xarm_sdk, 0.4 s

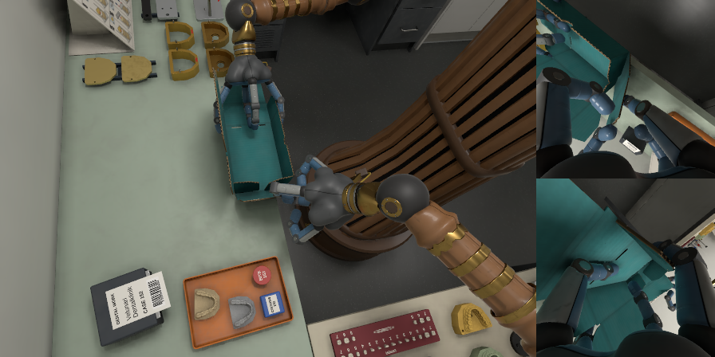R 595 -77 881, -1 80 -60, -1 60 80, 31, tips 0 -31 179, 76 -5 184, 0 20 179, -95 3 180. L 565 183 942, 47 -36 -80, -81 19 -56, 15, tips 0 1 179, 35 0 132, 0 -34 132, -35 0 132. Base. Camera 744 397 1624, -19 -37 -91, -97 20 12
right.set_servo_cartesian([595.3, -76.9, 881.3, 126.6, 0.0, -179.0])
right.set_gripper_position(136)
right.move_thumb(0.0, -30.6, 178.9)
right.move_index(75.6, -5.4, 183.7)
right.move_middle(-0.4, 20.2, 179.5)
right.move_ring(-94.7, 3.1, 179.5)
left.set_servo_cartesian([564.8, 182.9, 942.1, -145.2, -11.4, -111.4])
left.set_gripper_position(67)
left.move_thumb(0.0, 0.8, 179.1)
left.move_index(34.5, -0.4, 131.7)
left.move_middle(-0.4, -34.2, 131.6)
left.move_ring(-34.6, -0.2, 132.2)
base.move(0.0, 0.0, 0.0)

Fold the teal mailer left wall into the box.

right.set_servo_cartesian([594.7, -76.4, 877.0, 124.9, 0.0, -179.1])
right.set_gripper_position(183)
right.move_thumb(0.0, -40.8, 181.2)
right.move_index(72.5, -5.9, 183.8)
right.move_middle(-0.4, 19.9, 179.8)
right.move_ring(-93.4, 3.8, 180.4)
left.set_servo_cartesian([576.8, 167.4, 950.0, -160.7, -26.6, -93.1])
left.set_gripper_position(58)
left.move_thumb(0.0, -1.6, 178.0)
left.move_index(34.6, -0.4, 131.8)
left.move_middle(0.1, -34.4, 131.8)
left.move_ring(-33.9, -0.1, 132.1)
